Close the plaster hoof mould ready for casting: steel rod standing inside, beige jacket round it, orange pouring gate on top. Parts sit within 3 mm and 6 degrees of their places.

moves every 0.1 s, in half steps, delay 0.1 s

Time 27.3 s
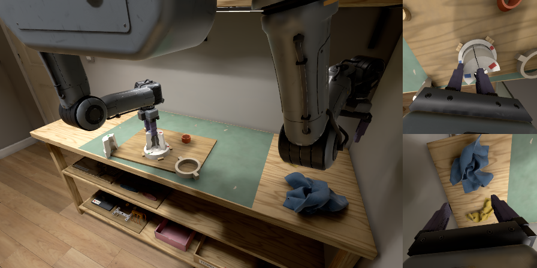C531 R613588394500600500409500542094e553554334 L440622459501600501572500430032e417558381

L500500500500500500509
hold
hold
hold
hold
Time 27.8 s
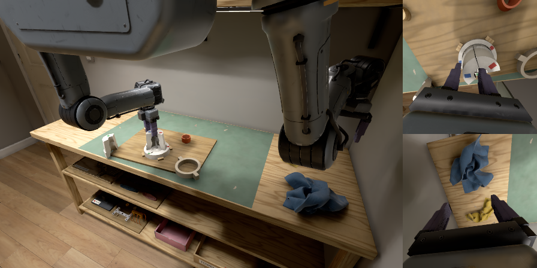C531 R613588394500600500409500542094e553554334 L440622459501600501572500430041e417558381

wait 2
L500482500500502500500
L496466501500508500500
L476464499500526500500
L462470495500546500500
L452480493500562500500
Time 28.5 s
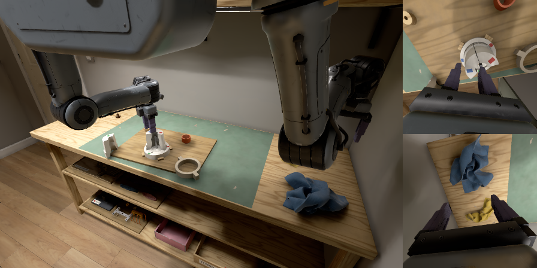C531 R613588394500600500409500542094e553554334 L437616459500600501561500421041e405558382

L447488495500570500500
L448494494500574500500
L451498494501574502500
L455500496501574502500
L455500496501574502500
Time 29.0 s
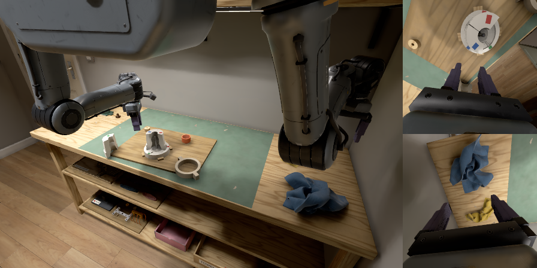C531 R613588394500600500409500542094e553554334 L423613457500600501497501400041e404558372

L455500496500574500500
L456502497500574500500
L458504496501574502500
L456504494500574503500
L455504496500574503500
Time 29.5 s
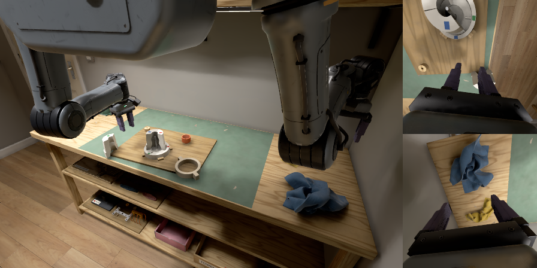C531 R613588394500600500409500542094e553554334 L411614456501600501432501426041e410557366

L455504498501574502500
L455504496500574500500
L451506494500574500500
L444510495501574502500
L444512495501570502500
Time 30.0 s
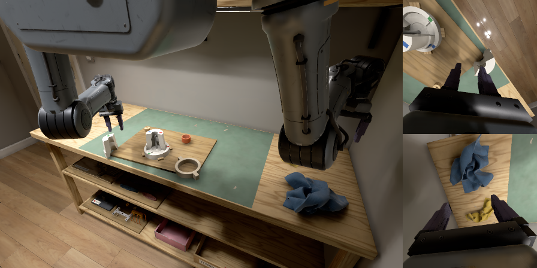C531 R613588394500600500409500542094e553554334 L397615454501600501401501489041e417557366

L452512495501554502500
L463512496500536503500
L480508498498520501500
hold
hold
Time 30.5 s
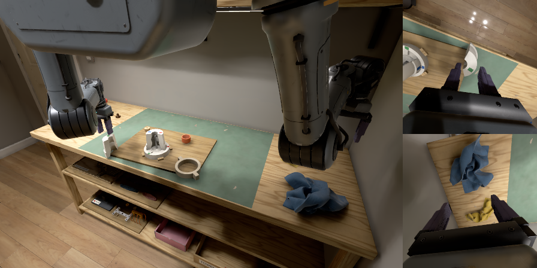C531 R613588394500600500409500542094e553554334 L388618453500600501404500526041e418558368

hold
L500520500500498500515
L501540502
L501542502499498498500
L500534503
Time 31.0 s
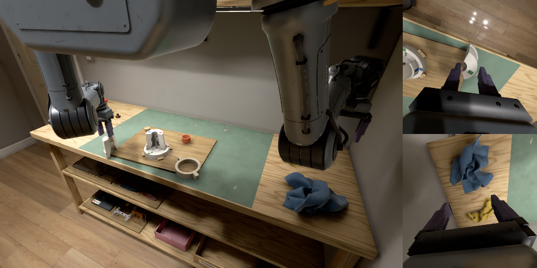C531 R613588394500600500409500542094e553554334 L388624453500600500403500526041e418558369

L500520503
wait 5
L500500500500500500476
hold
hold
hold
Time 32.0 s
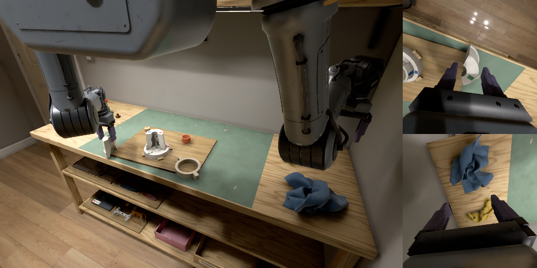C531 R613588394500600500409500542094e553554334 L388627454501600500403501525056e418558370

hold
hold
hold
hold
L503494497500498500494
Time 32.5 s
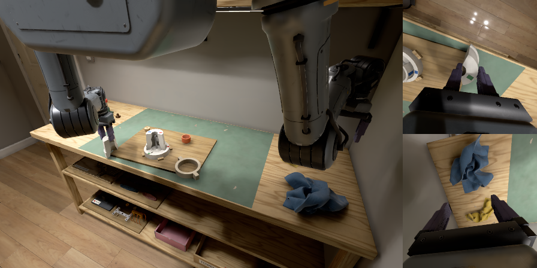C531 R613588394500600500409500542094e553554334 L388627454501600500403501525036e418558370

L509480495500494500500
L528470493500480500500
L554466487500462500500
L573470479500444500500
L579474476500432500500
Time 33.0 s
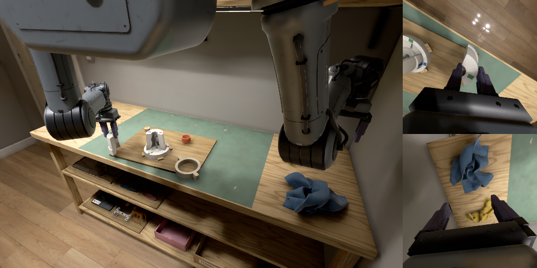C531 R613588394500600500409500542094e553554334 L399620451500600500400500497034e417557362

L577476478500426500500
L574478480500424500500
L574484483499424498500
L573486484499424498500
L575488487500424500500
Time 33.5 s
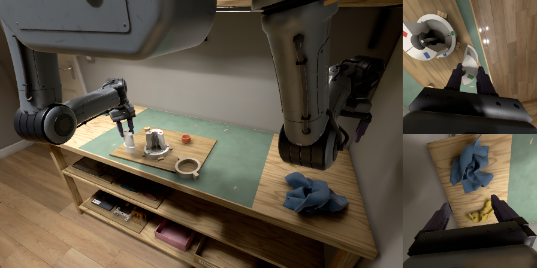C531 R613588394500600500409500542094e553554334 L420615445500600500427500432034e405555358

L577492486500422500500
L580498491499426498500
L581506498499434498500
L566514508500448500500
L543520514500464500500
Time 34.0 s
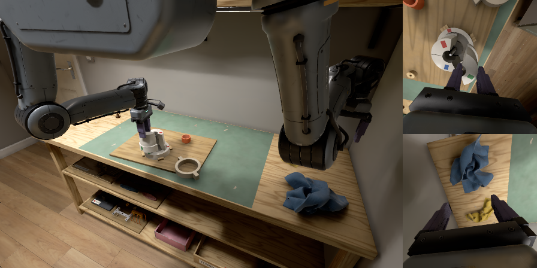C531 R614588394500600500409500542094e553554334 L441616444500600500483500402034e400557369

L521518513500478500500
L510512510502488499500
L504508505502494499500
L503504503
hold
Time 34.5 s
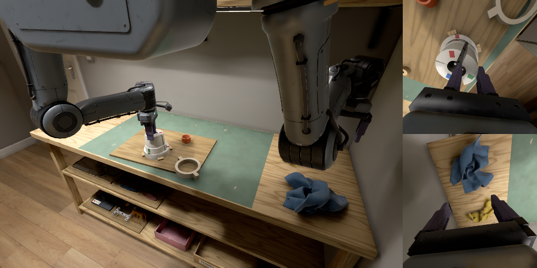C531 R613588394500600500409500542094e553554334 L444620446500600500495500400034e405558371

hold
hold
L498498504497508500500
L498500507496516498500
L499500514497512500500
L501500514
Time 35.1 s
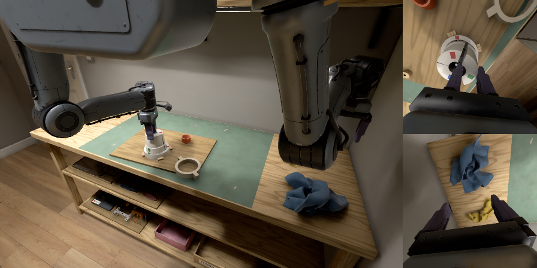C531 R613588394500600500409500542094e553554334 L444620447501600498488498401034e407558372

L499502511
L500506503
L500508500
L500510500
hold
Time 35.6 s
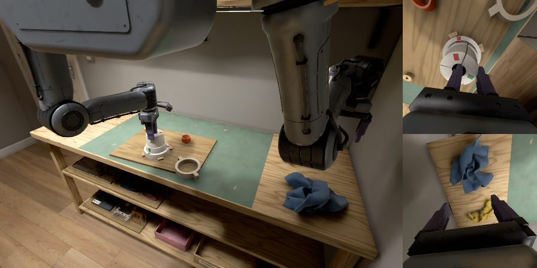C531 R613588394500600500409500542094e553554334 L444621449500600498487498401034e409558372

hold
hold
L498500501500500500510
L498500501500500500504
hold
hold
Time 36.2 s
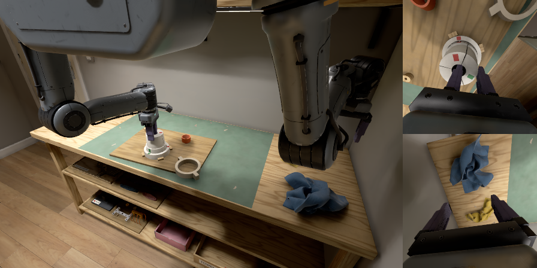C531 R613588394500600500409500542094e553554334 L444622449500600498487498401034e409558372

hold
hold
hold
hold
L501482502
L504464499500504500500
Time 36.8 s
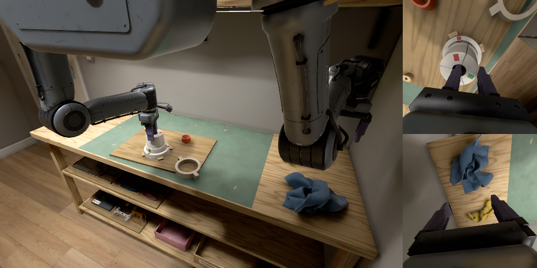C531 R613588394500600500409500542094e553554334 L444621449500600498487498401038e408558373

L522462492500512500500
L544474482500524500500
L568496472500540500500
L583516465502552499500
L589536460500562497500
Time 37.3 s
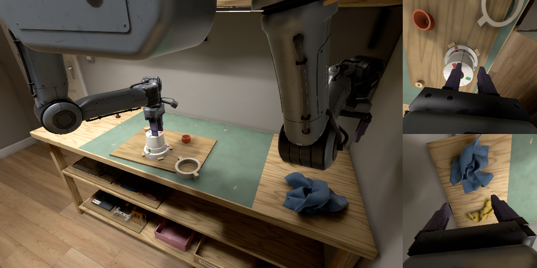C531 R613588394500600500409500542094e553554334 L455616444500600499463499407038e404558377

L584550464500564500500
L570564471502558499500
L552568478502550499500
L530560483500534500500
L513544494502518499500
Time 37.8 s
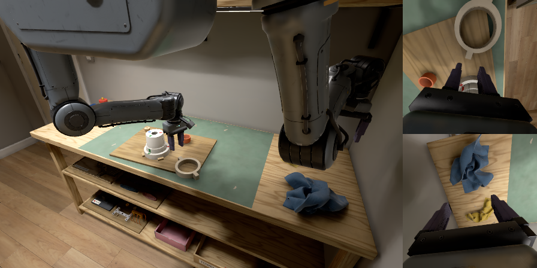C531 R613588393500600500409500542094e553554334 L474631436499600500421499439038e416558374

L503522500500508497500
hold
L500500500500500500500
hold
hold
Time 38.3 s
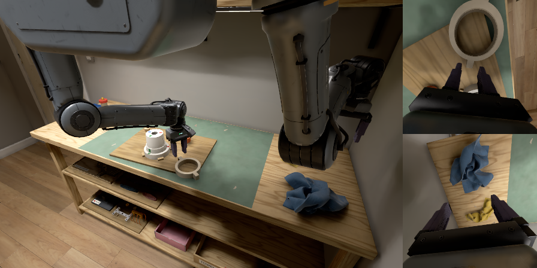C531 R613588394500600500409500542094e553554334 L475636436500600500418500443038e417558373

L500522500501500502500
L501544502501502502500
L501546502
L501536502
L498520501
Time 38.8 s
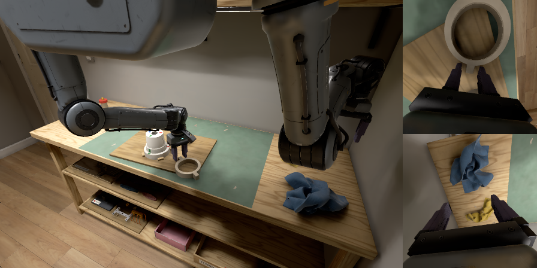C531 R613588394500600500409500542094e553554334 L475644436499600500417500444038e421558373

L500506500
hold
hold
L500500500500500500462
hold
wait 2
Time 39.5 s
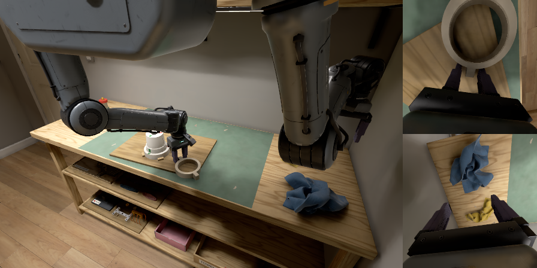C531 R613588394500600500409500542094e553554334 L475646436499600500417500444036e422558373

hold
hold
hold
hold
L500486500500498500500
L498460501500496500500
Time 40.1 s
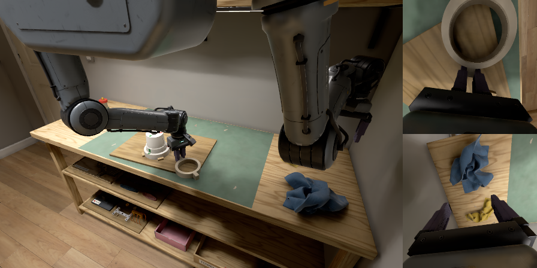C531 R613588394500600500409500542094e553554334 L475645436499600500418500443017e421558373

L493432504500492500500
L484406508500484500500
L470396517500476500500
L450400528498470501500
L430418537497468500500
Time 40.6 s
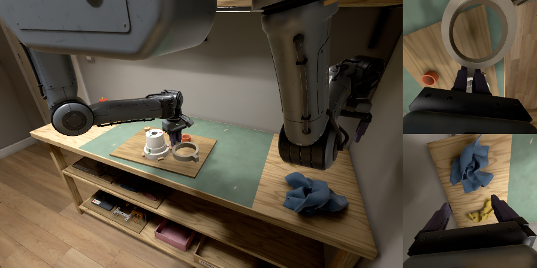C531 R613588394500600500409500542094e553554334 L468620440499600501429500430017e408558378

L416438546499466498500
L404460550500466500500
L398480556500468500500
L400496554500470500500
L407510548500474500500
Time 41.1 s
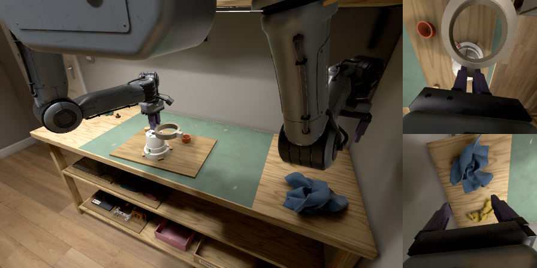C531 R613588394500600500409500542094e553554334 L443611454500600500454500411017e402558377

L422518541500482500500
L445520530500488500500
L467516520
L480510511501496502500
L489506506
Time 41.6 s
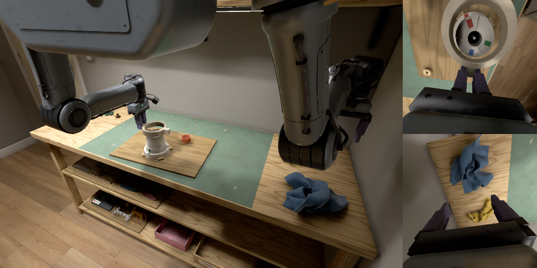C531 R613588394500600500409500542094e553554334 L429615461500600500464500407017e407558377

hold
hold
L501500502499500498500
hold
hold
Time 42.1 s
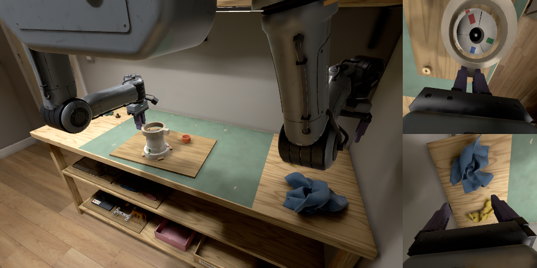C531 R613588394500600500409500542094e553554334 L428616461500600500464500407017e408558377

hold
L499506498
L499516498
L500532500
L500548500
L500556500
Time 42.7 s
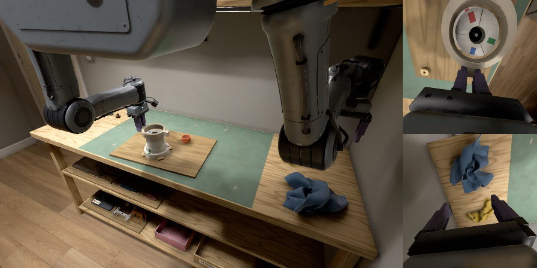C531 R613588394500600500409500542094e553554334 L428621461500600500464500407017e414558376

L502556499
L501544502
L500528500
L498512501
L500504500
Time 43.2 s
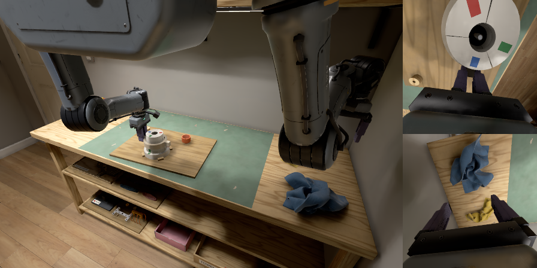C531 R613588394500600500409500542094e553554334 L428633461500600500464500407017e422558376

hold
hold
L500500500501500502540
L500500500501500502540
L500500500500500500540
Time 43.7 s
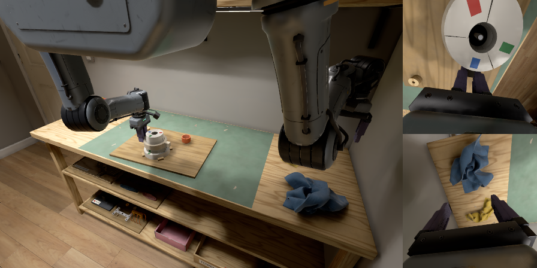C531 R613588394500600500409500542094e553554334 L428633461499600500464500407017e421558376

L500500500500500500540
L500500500500500500540
L502500499500500500539
hold
L500500500
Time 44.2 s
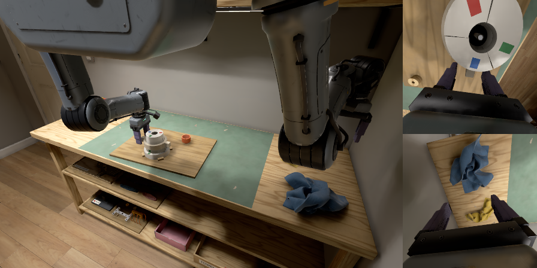C531 R613588394500600500409500542094e553554334 L428633461500600500464500407057e421558376

hold
hold
hold
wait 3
L500480500
L501458502
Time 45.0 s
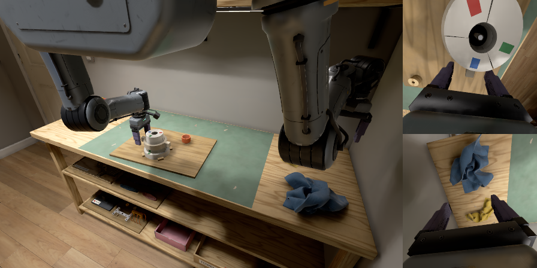C531 R614588394500600500409500542094e553554334 L428631461500600500464500407072e420558376

L508442504500508500500
L524434507500520500500
L551434515500536500500
L576442523499548498500
L595456530499554498500
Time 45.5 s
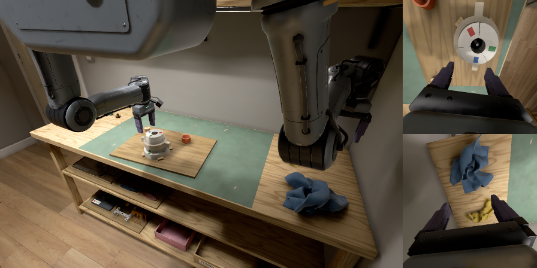C531 R613588394500600500409500542094e553554334 L439615464500600500442500419072e409558382

L602472533499552498500
L599492532500540500500
L598506531500526500500
L598524531499514498500
L594542529
